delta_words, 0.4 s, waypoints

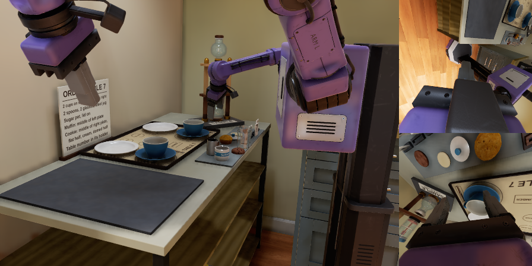R 79 326 1567, -2 90 44, -49 37 -79, 79. L -172 96 553, 15 85 51, 35 -53 77, 0. Base. Camera 464, 1 26 96, 100 -2 0

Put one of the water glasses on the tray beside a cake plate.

R right 34 up 1 near 44 ccw 21 tipright 21 L open 1 B500500500
